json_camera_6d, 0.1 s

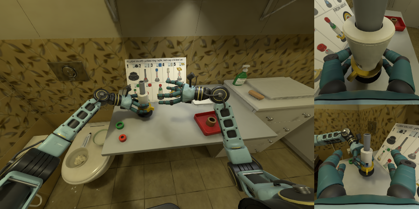R 38 -62 495, -93 -11 35, 34 -63 70, 108, tips 18 -62 131, 19 62 131, -19 62 131, -19 -62 131. L -76 -2 604, 85 13 51, 34 60 -72, 43, tips 18 31 131, 19 -28 131, -19 -43 131, -19 44 131. Base. Head -11 41. Camera 1322, 0 -75 -66
{"right": {"position": [0.038, -0.062, 0.495], "rotation": [-0.145, -0.768, -0.624, 0.338, -0.631, 0.698], "gripper": 0.108, "thumb": [0.018, -0.062, 0.131], "index": [0.019, 0.062, 0.131], "middle": [-0.019, 0.062, 0.131], "ring": [-0.019, -0.062, 0.131]}, "left": {"position": [-0.076, -0.002, 0.604], "rotation": [0.406, -0.786, -0.467, 0.340, 0.604, -0.721], "gripper": 0.043, "thumb": [0.018, 0.031, 0.131], "index": [0.019, -0.028, 0.131], "middle": [-0.019, -0.043, 0.131], "ring": [-0.019, 0.044, 0.131]}, "base": [0.000, 0.000, 0.000], "head": [-0.200, 0.721]}

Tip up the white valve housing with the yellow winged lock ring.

{"right": {"position": [0.028, -0.062, 0.497], "rotation": [-0.110, -0.743, -0.660, 0.331, -0.654, 0.681], "gripper": 0.108, "thumb": [0.019, -0.062, 0.131], "index": [0.019, 0.063, 0.131], "middle": [-0.019, 0.062, 0.131], "ring": [-0.019, -0.062, 0.131]}, "left": {"position": [-0.085, -0.027, 0.584], "rotation": [0.286, -0.897, -0.336, 0.449, 0.435, -0.780], "gripper": 0.028, "thumb": [0.018, 0.015, 0.127], "index": [0.020, 0.000, 0.121], "middle": [-0.018, 0.000, 0.120], "ring": [-0.018, 0.001, 0.120]}, "base": [0.000, 0.000, 0.000], "head": [-0.199, 0.721]}
